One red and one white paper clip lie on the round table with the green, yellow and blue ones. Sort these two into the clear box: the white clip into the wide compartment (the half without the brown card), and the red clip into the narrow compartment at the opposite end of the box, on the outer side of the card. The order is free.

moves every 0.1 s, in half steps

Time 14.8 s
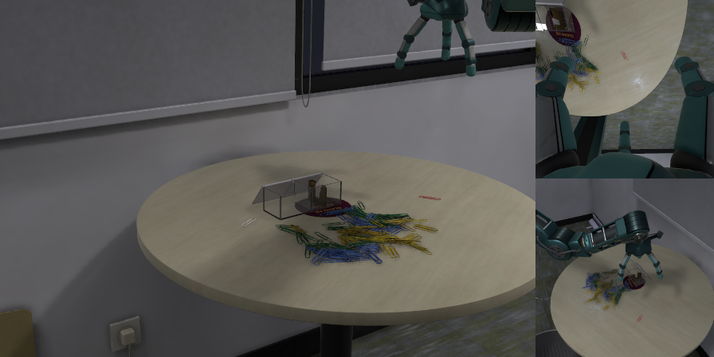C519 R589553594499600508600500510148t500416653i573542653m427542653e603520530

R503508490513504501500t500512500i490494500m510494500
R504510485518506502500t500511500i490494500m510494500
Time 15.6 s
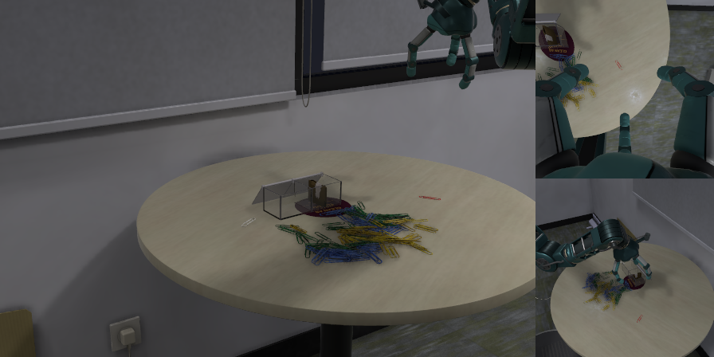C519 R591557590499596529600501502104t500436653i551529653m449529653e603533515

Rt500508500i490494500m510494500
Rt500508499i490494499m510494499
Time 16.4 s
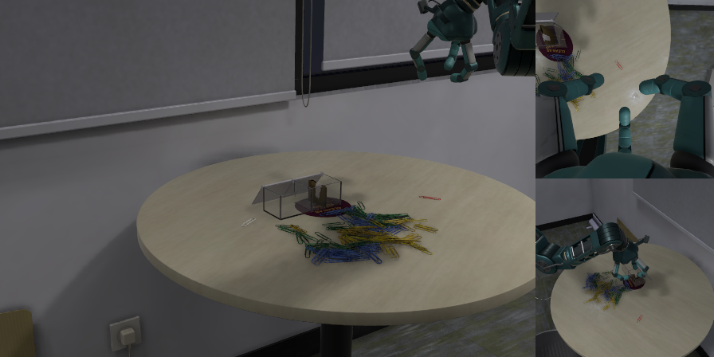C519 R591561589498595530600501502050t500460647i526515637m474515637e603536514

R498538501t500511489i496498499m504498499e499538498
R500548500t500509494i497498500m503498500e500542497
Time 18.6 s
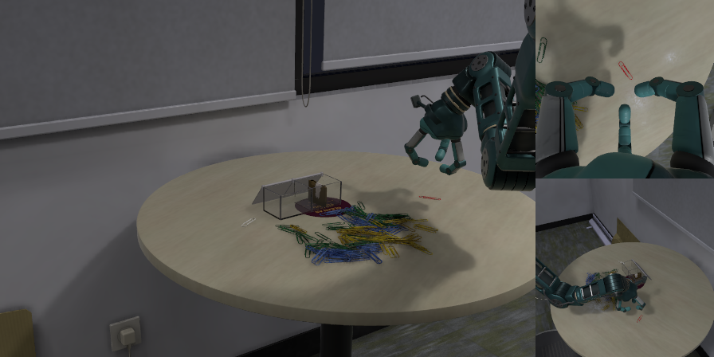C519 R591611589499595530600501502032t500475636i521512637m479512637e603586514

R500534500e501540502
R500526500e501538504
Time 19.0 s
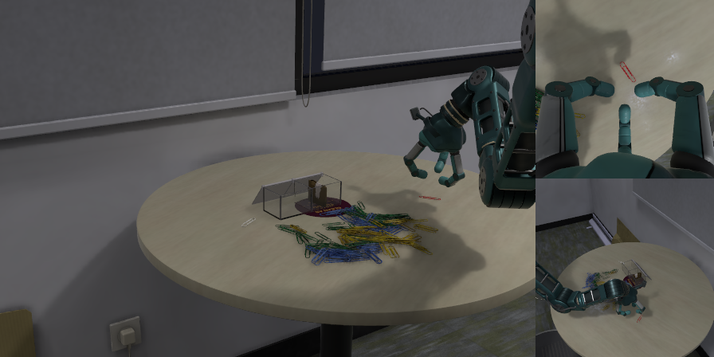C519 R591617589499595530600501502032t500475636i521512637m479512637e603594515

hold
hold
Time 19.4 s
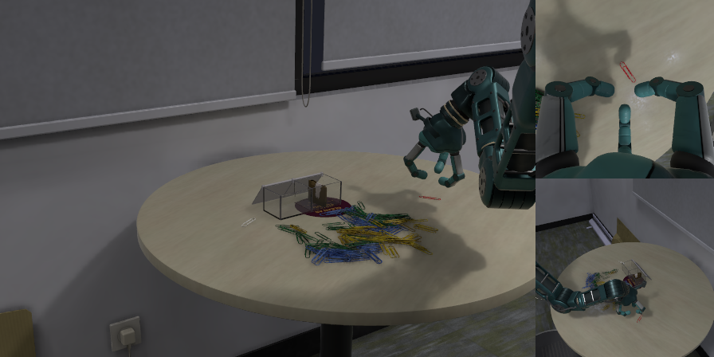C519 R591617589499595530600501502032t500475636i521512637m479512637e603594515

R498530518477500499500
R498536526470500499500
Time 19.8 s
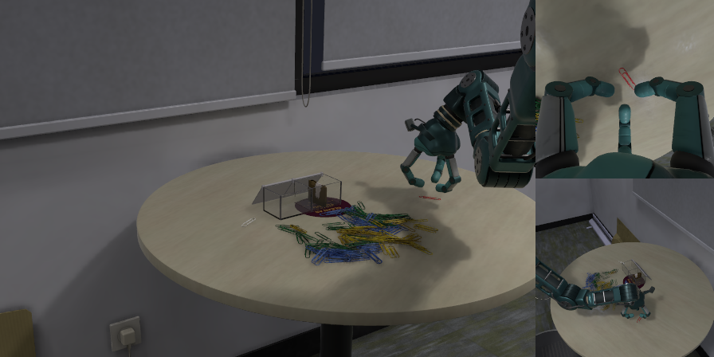C519 R591625594499599511600501501032t500475636i521512637m479512637e603585525

R499534513477500499500
R499528506
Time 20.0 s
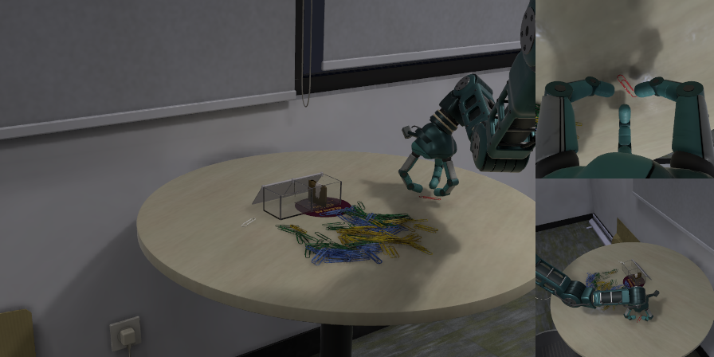C519 R591629595499600501600501501032t500475636i521512637m479512637e603580529

R500522503497500500500
R500520500
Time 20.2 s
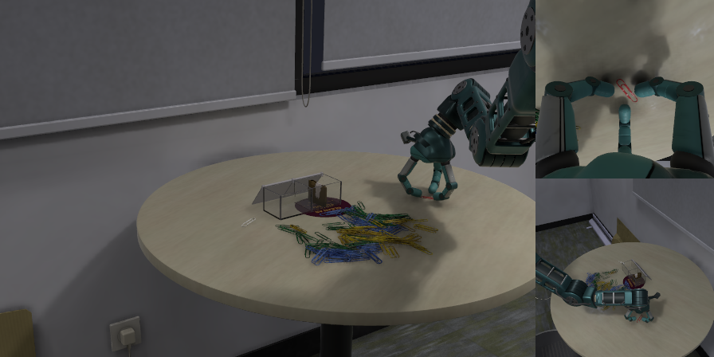C519 R591631595500600500600500501032t500475636i521512637m479512637e603579530

R502518499
hold
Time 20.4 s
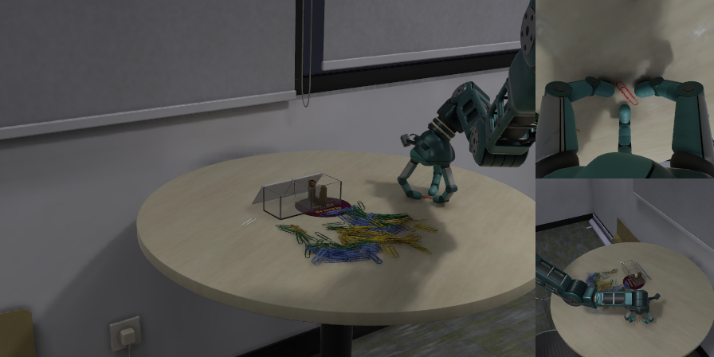C519 R591632596499600500600501501032t500475636i521512636m479512636e603580530

R500510497
hold
hold
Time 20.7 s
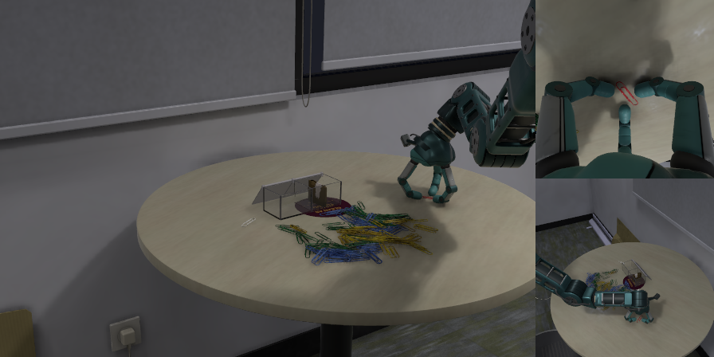C519 R591632595499600501600501501032t500475636i521512636m479512636e603580530

Rt500505501i496498501m504498501
hold
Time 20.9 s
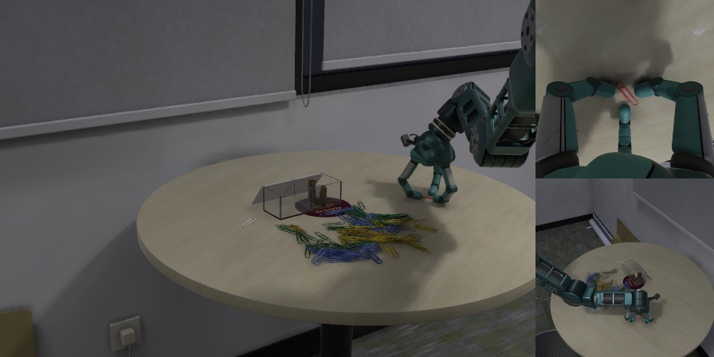C519 R591632595499600501600500501028t500478636i519511636m481511636e603580530

hold
Rt500503500i496498500m504498500
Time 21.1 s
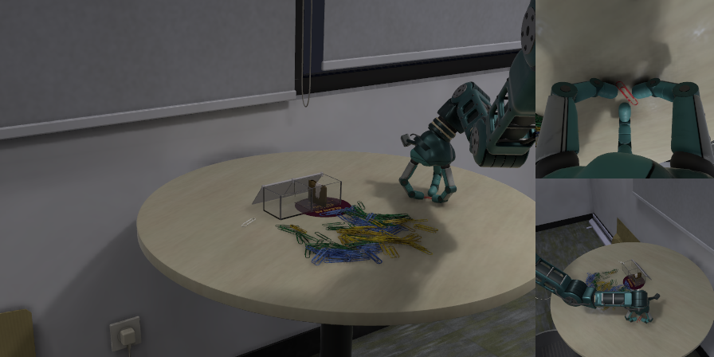C519 R591632595499600501600501501023t500480636i517510636m483510636e603580530

Rt500503500i496498500m504498500
Rt500503500i496498500
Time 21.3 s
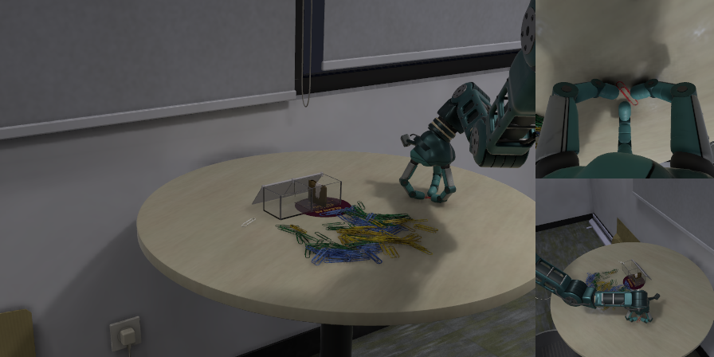C519 R591633596499600501600501501018t500482636i515509636m485509636e603580530

Rt500503501i496498501m503498501
Rt500503501i497498501m503498501
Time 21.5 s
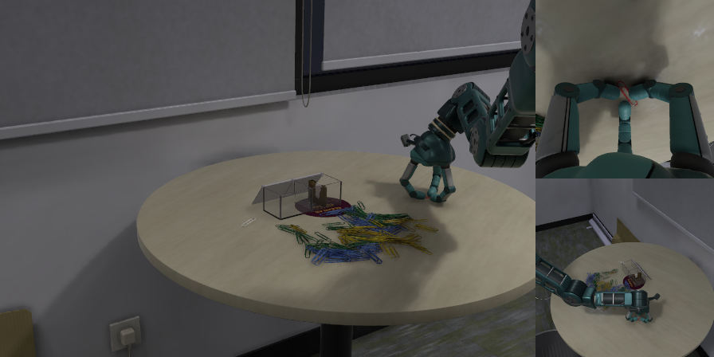C519 R591632596499600501600501501015t500484636i513508636m486508636e603580530

Rt500503501i501500501m499500501
Rt500504500
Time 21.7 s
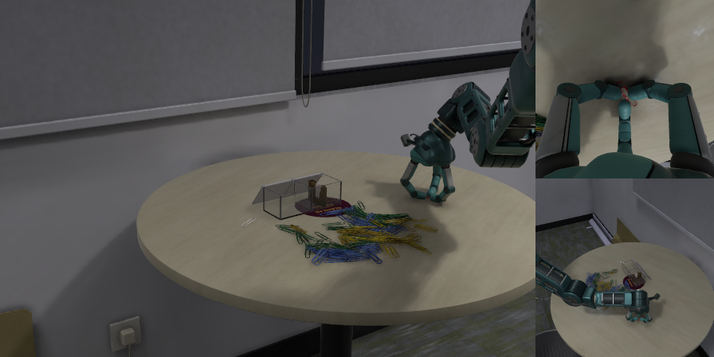C519 R591632596499600501600501501012t500486636i512507636m487507636e603580530

Rt500504500
Rt500500499i498499499m502499499
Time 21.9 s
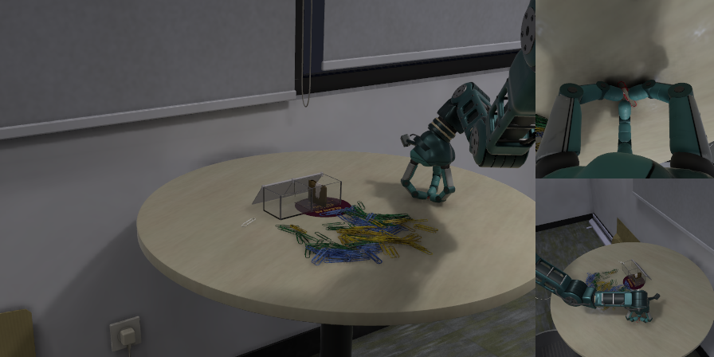C519 R591633596499600501600501501011t500488636i513507636m487507635e603580530

Rt500500499i495497498m504497498
hold
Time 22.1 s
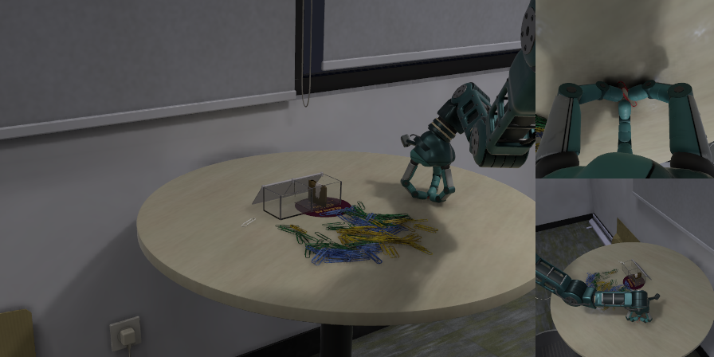C519 R591633596499600501600501501010t500488635i512507635m488507635e603580530

R500502497
R500494497
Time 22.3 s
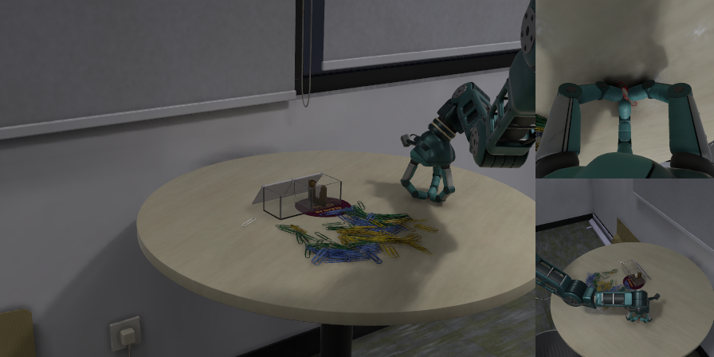C519 R591633595500600500600500501010t500488635i512507636m489507635e603580530

R499486498
R500480500
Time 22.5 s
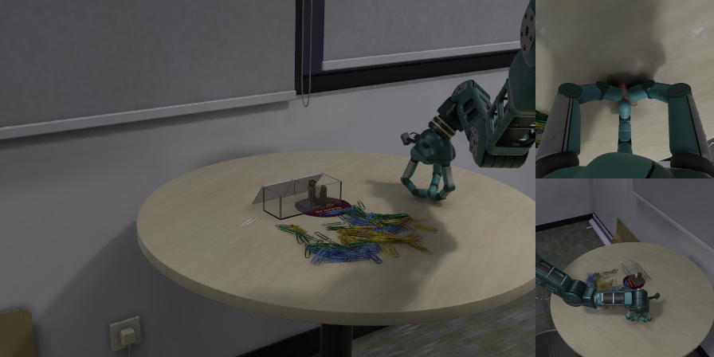C519 R591631595500600500600500501010t500488635i512507636m489507635e603580530

R500474500506500501500
R500466500514500500500
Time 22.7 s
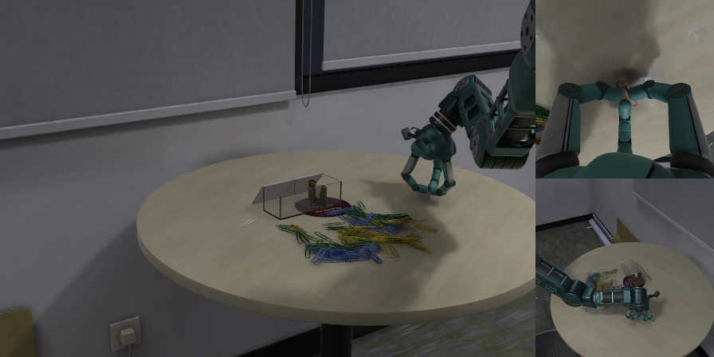C519 R591628595499600503600501501010t500488635i512507636m489507635e603580530

R500460497523500501500
R499454496527500500500
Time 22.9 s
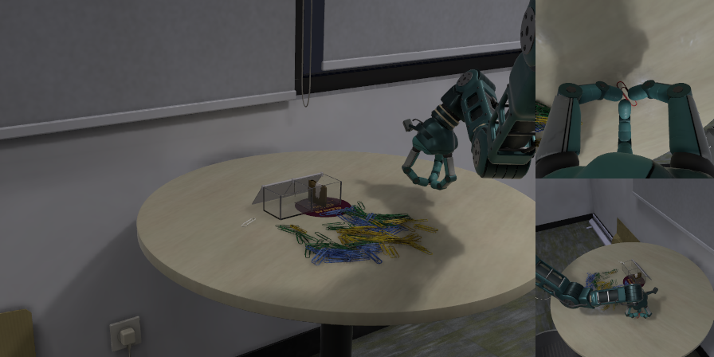C519 R591623595499599513600501502010t500488635i512507636m489507635e603584526

R500464497521500502500
R499482498510500500500
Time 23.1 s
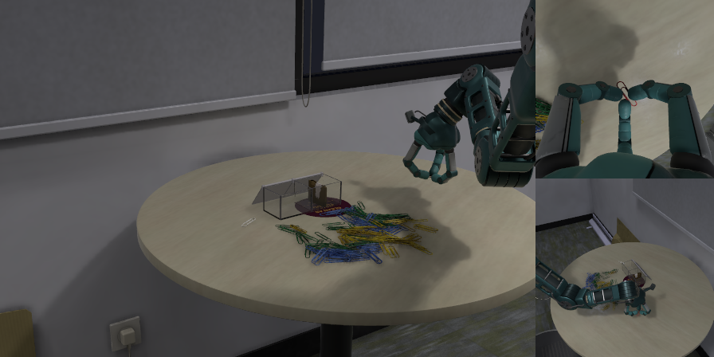C519 R591619595498598520600501502010t500488635i512507636m489507635e603587523

hold
hold
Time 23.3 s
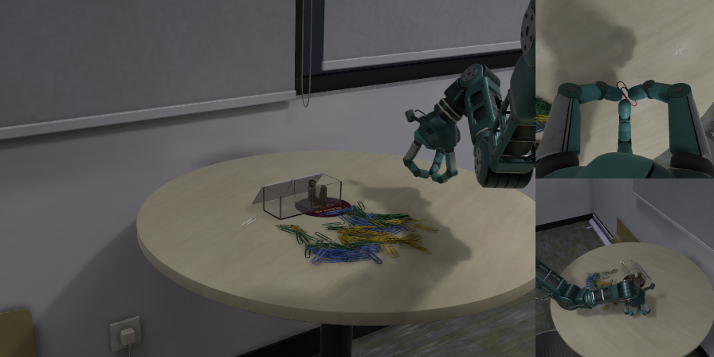C519 R591619595499598520600501501010t500488635i512507636m489507635e603587523

hold
R484484499504506502500
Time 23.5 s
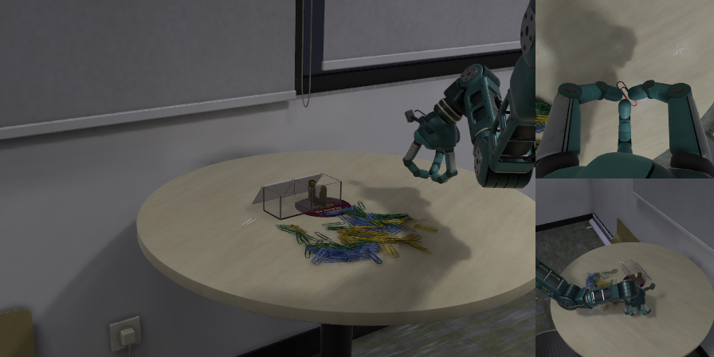C519 R590619595499598520600501501010t500488635i512507636m489507635e603587523

R463470497509510506500
R438468492514514510500
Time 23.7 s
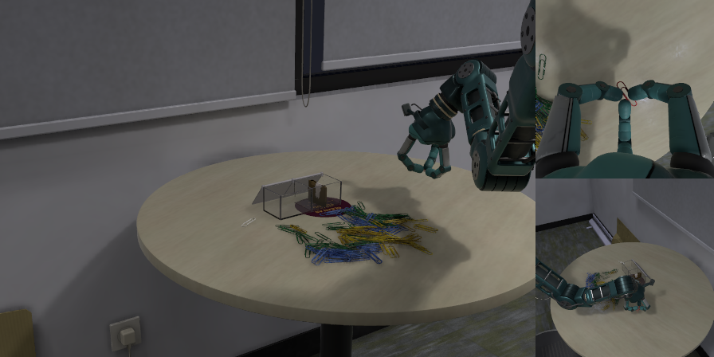C519 R586615595497597524600504496010t500488635i512507636m489507635e602588522

R417472490514516512500
R407476490508516511500
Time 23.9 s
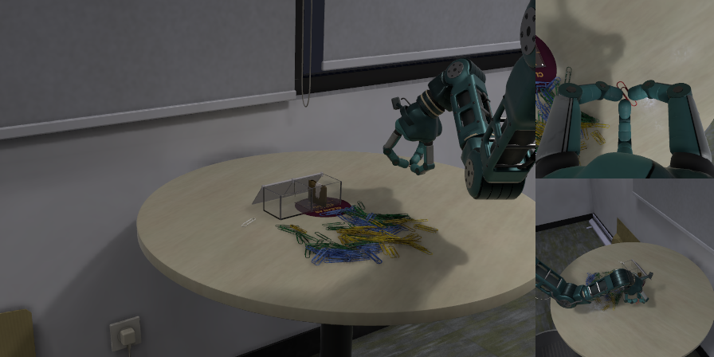C519 R576612594495596529599508491010t500488635i512507636m489507635e598591519

R403482490501516512500
R401490491498516511500
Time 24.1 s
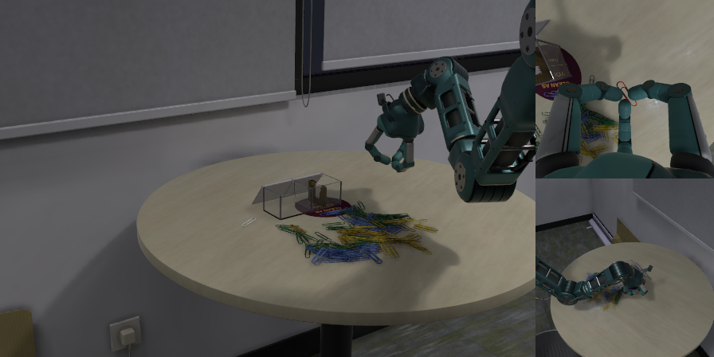C519 R565611593493595529598512484010t500488635i512507636m489507635e594592517

R404494492495516511500
R411496492489514508500
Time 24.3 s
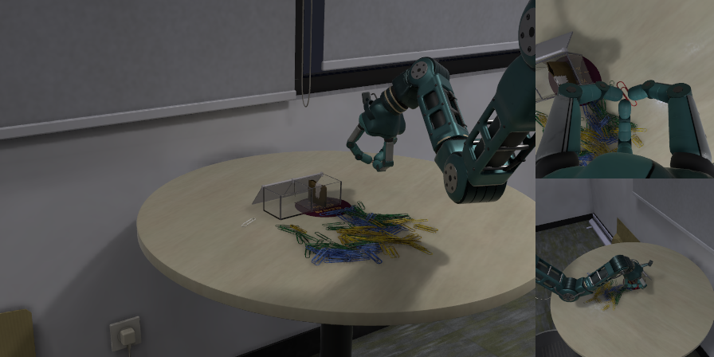C519 R555610592491596527596515478010t500488635i512507636m489507635e589592517

R415500494481514504500
R422506496476514497500
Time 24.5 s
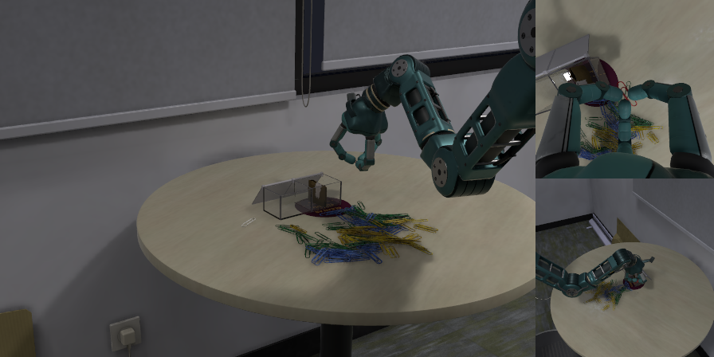C519 R546611591492598520595514472010t500488635i512507636m489507635e584589519

R424510497474514494500
R434516497475514493500
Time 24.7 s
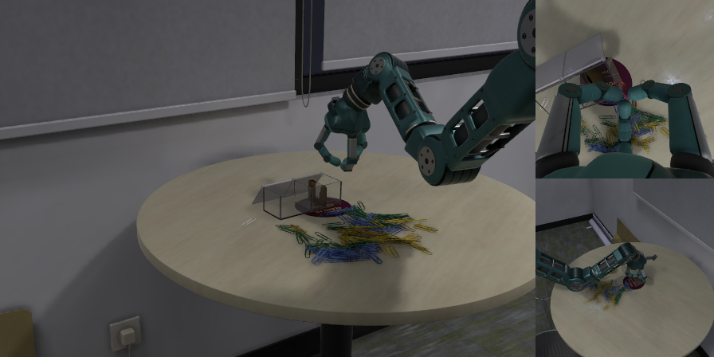C519 R538612591495599510594508466010t500488635i512507636m489507635e579585522

R446520496480512492500
R462520498485510493500
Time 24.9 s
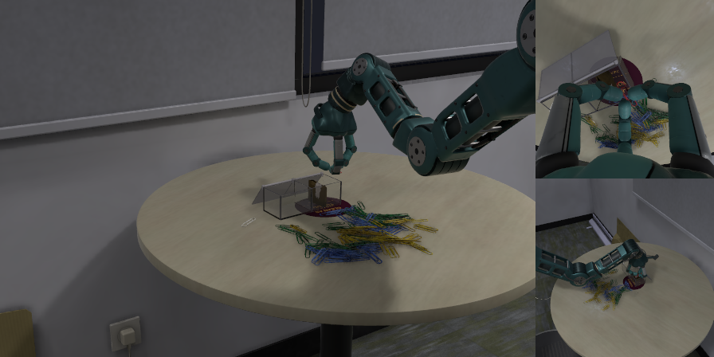C519 R533614590499600503592502462010t500488635i512507636m489507635e574581524

R474518498490506497500
R484518499
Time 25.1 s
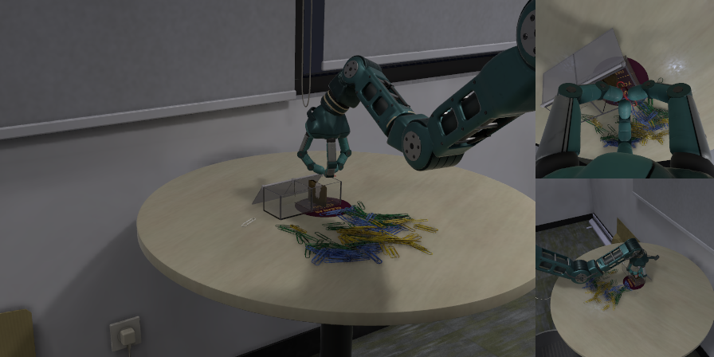C519 R531616590500600499592500460010t500488635i512507636m489507635e572579526

R492514499500500500500
R497508500
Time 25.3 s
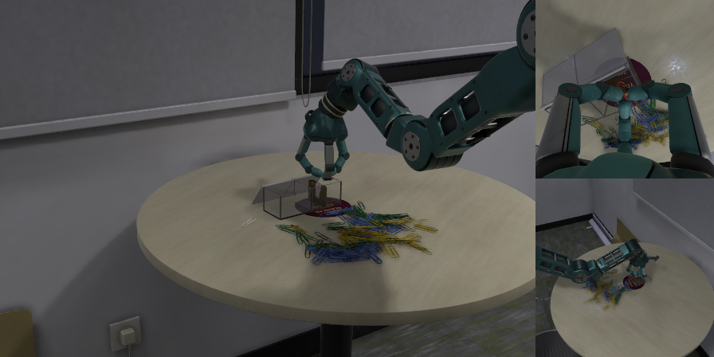C519 R530618590500600500592500460010t500488635i512507636m489507635e572579525

hold
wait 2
Ri497498498m502499499
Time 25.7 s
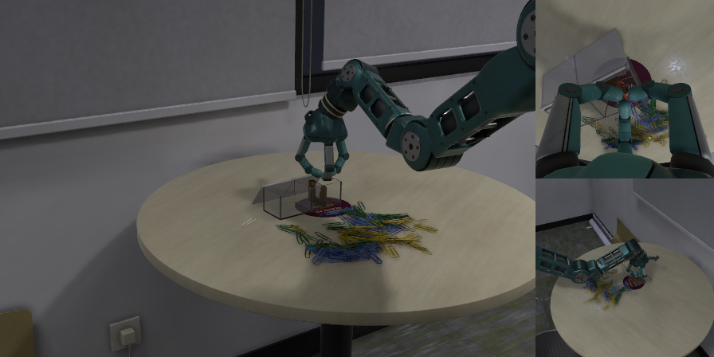C519 R530618590500600500592500460010t500488635i512507636m489507635e572579525

Rt500496501i501500499m498501500
Rt500492502i505503500m494503501
